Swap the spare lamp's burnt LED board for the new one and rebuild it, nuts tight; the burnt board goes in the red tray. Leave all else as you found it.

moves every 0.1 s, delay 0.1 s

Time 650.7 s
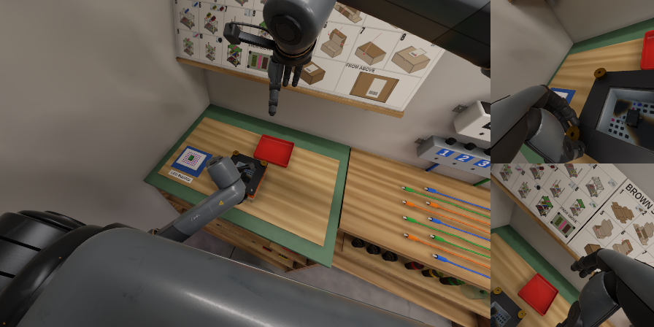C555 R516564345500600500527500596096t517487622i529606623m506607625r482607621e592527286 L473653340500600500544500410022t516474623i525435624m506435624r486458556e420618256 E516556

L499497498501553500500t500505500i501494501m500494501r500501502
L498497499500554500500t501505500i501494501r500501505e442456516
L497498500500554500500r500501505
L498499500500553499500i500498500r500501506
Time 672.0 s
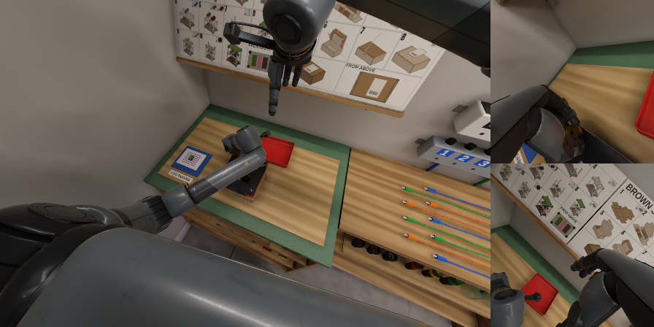C555 R516564345500600500527500596096t517487622i529606623m506607625r482607621e592527286 L486653369501600501574500432018t517470623i525436625m506436624r487458556e444614288 E516556

L499499502499470501500
L499499501499482501500
L500499501
hold
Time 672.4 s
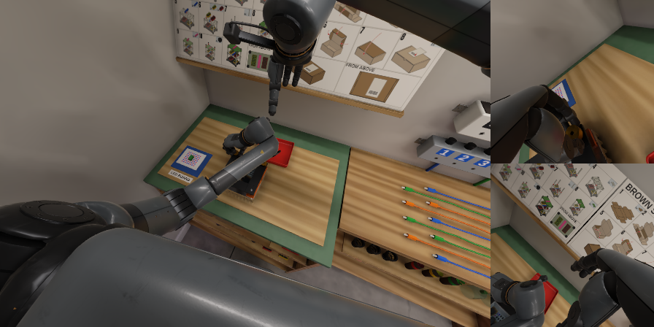C555 R516564345500600500527500596096t517487622i529606623m506607625r482607621e592527286 L486653370500600500593500464018t517471623i525437625m506436624r486457556e452612291 E516556

hold
Lt502484495i499507497m500507497
L500499501500501500500t501494499i500503499m500503499
L499499501500502500500t500501500i500499500m500499500
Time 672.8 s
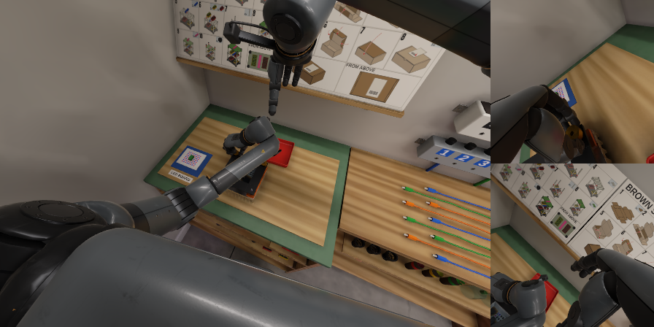C555 R516564345500600500527500596096t517487622i529606623m506607625r482607621e592527286 L486653370500600500593500463018t516471623i525437624m506436624r486457556e453612291 E516556

L500499501500505500500t500501500m500499500
L501499500500524500500t500501500i500498500m500498500
L501498499500544500500t500501500i500497500m500498500
L500497497500553500500t500504500i501494500m500495500r500500501e443501489
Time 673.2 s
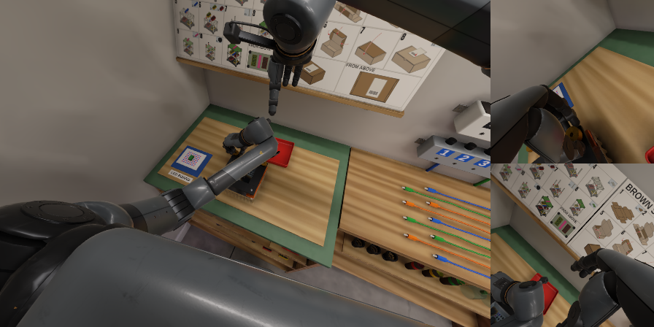C555 R516564345499600500527500596096t517487622i529606623m506607625r482607621e592527286 L486653370500600500580500440023t516474623i525435624m506434625r486457556e442613289 E516556

L500498498500555499500t500507500i501493500m500494500r500501505
L501499499500555499500t501504500r500503507e442487495
L501500499500555499500r500502507
L500500499500556499500r500501505
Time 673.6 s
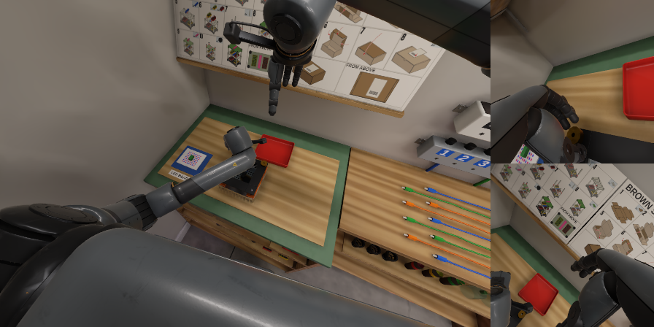C555 R516564345500600500527500596096t517487622i529606623m506607625r482607621e592527286 L487652370499600500510500401035t517479624i526428624m506428625r487459562e418608287 E516556

L499500499500555499500e455466512
L499499499500554499500
L499499499500553499500r500500501
L500499500499550499500
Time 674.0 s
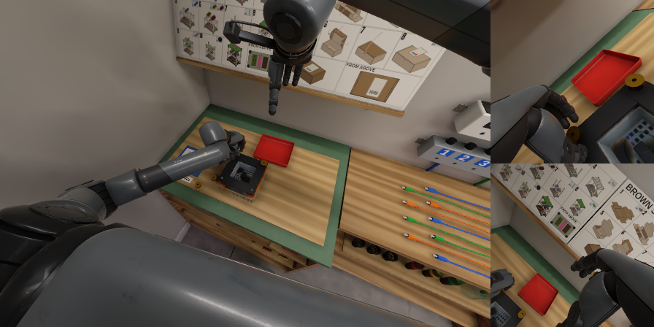C555 R516564345500600500527500596096t517487622i529606623m506607625r482607621e592527286 L487652369499600500433499426035t517479623i526428624m506428625r487460566e402591295 E516556

L500499501499546499500
L500498501500545499500
L500498500500545499500
L500498499499546499500
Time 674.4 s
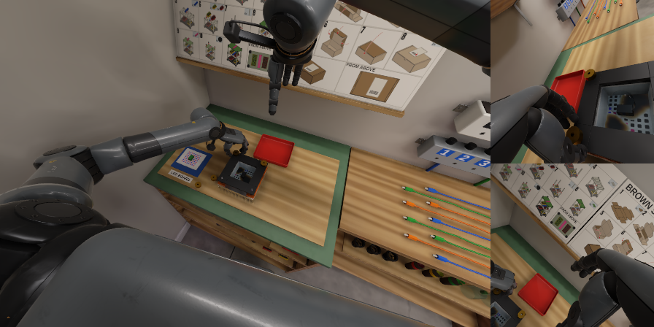C555 R516564345500600500527500596096t517487622i529606623m506607625r482607621e592527286 L486652369499600501401499487035t517479623i526428624m506428625r487460567e405581307 E516556

L499497500499551499500
L499498501499554499500
L500500501499555500500
L500501501499555501500
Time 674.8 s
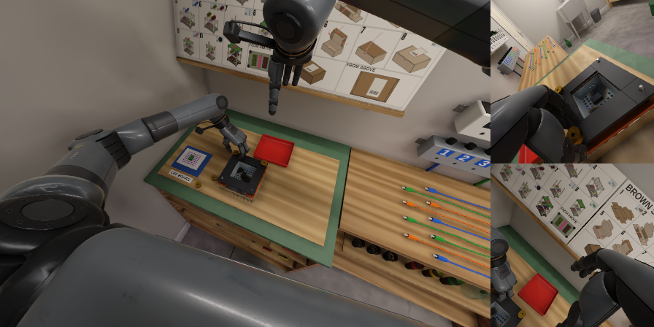C555 R516564345500600500527500596096t517487622i529606623m506607625r482607621e592527286 L486652369500600501420500560035t517479623i526428624m506428625r487460567e424580318 E516556

L500501501500554501500
L501502500500547501500
L501501500499528501500
hold
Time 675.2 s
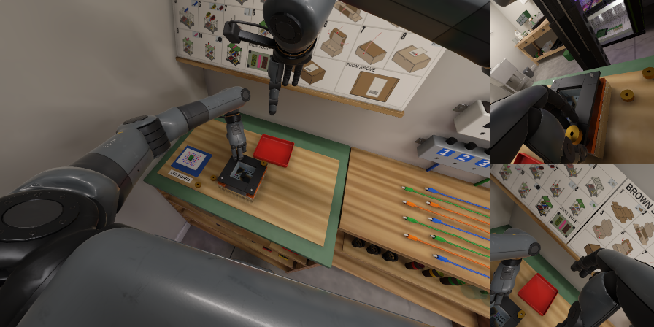C555 R516564345500600500527500596096t517487622i529606623m506607625r482607621e592526286 L486653369501600501480500598035t517479623i526428624m506428625r487460567e443578323 E516556

hold
hold
L500499499t500497500i500502500m500503500
L500499499500499500500t500491500i499508500m500509500
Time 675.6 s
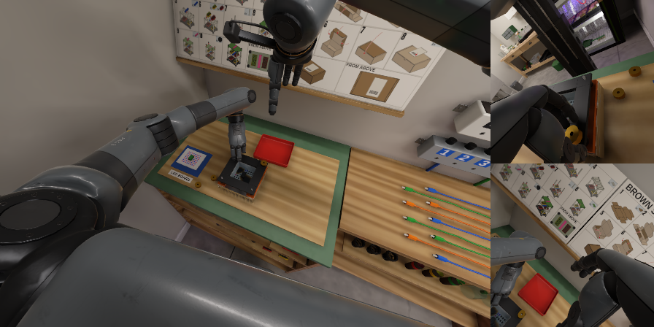C555 R516564345500600500527500596096t517487622i529606623m506607625r482607621e592527286 L486653369500600500483500599035t517479623i526428624m506428625r487460567e444577323 E516556

L500499499500498500500t500498500i500500501m500501500
L499499499t500493499i500503500m500503499r500500499
L499500499500499500500t501487497i500505499m500505498r500500497
L500500499500495500500t501483496i499508498m500508498
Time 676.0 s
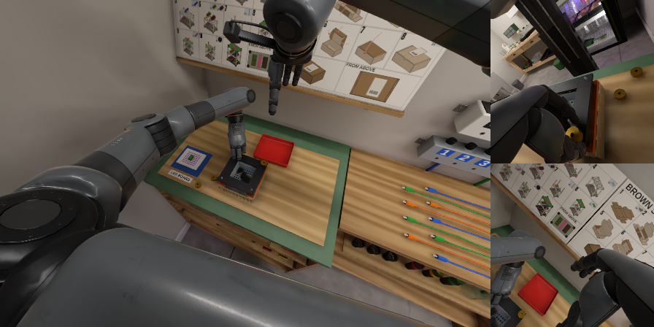C555 R516564345499600500527500596096t517487622i529606623m506607625r482607621e592527286 L485653369500600500481500598025t517474623i525432625m506433624r487460566e442578323 E516556

L501499498500475500500t502485496r500500497e475501496
L502498497500454500500t502484496i500505499m500507498r500500497
L502498496500444500500r500500497
L503498496500442499500m500507498r500500497
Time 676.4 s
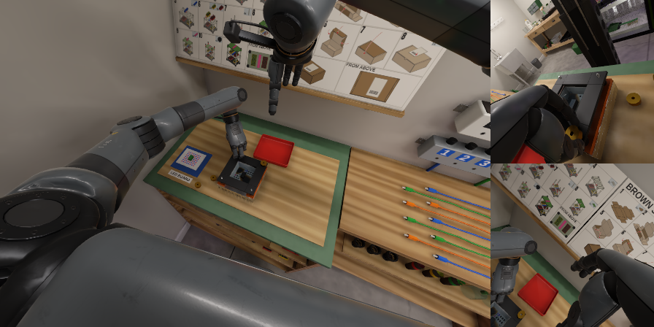C555 R516564345499600500527500596096t517487622i529606623m506607625r482607621e592527286 L485653369499600501447499585019t517471623i525437624m506435624r487459562e432579321 E516556

L504499496500442499500r500500497e446504472
L505499496500444499500t502484495
L504500497500448499500r500499498
L503500499500453499500
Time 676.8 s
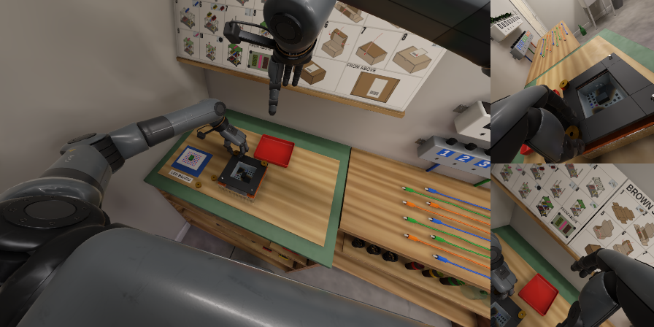C555 R516564345500600500527500596096t517487622i529606623m506607625r482607621e592527286 L486653369498600501400498505018t516471623i525437624m506435624r487459559e406581307 E516556

L502500500500456499500
L502500500500457499500m500507497r500499499e489517477
L501500501500456499500
L500499502501452499500
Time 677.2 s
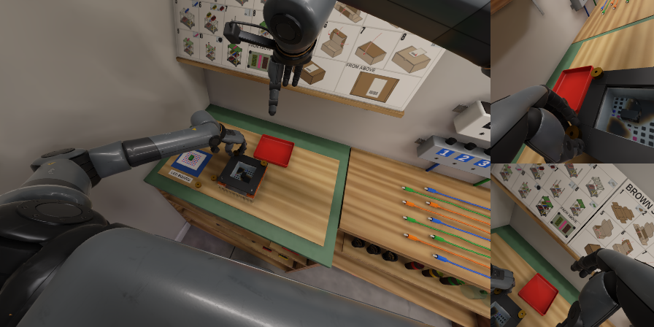C555 R516564345499600500527500596096t517487622i529606623m506607625r482607621e592527286 L486653369499600499418499443018t516471623i525437624m506435624r487458557e401588298 E516556

L500499502501447500500
L500500501501444500500
L500500501501442501500
L500500500500442501500
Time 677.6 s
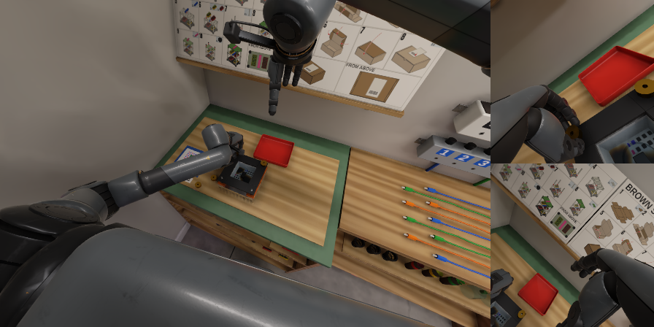C555 R516564345500600500527500596096t517487622i529606623m506607625r482607621e592527286 L487653369501600500474500404018t517471623i525436624m506435624r486458557e409602289 E516556

L499501499500442501500
L498502498500444501500
L498503497500450501500e551507507
L498503498499458501500t500486496i500507498m500508497
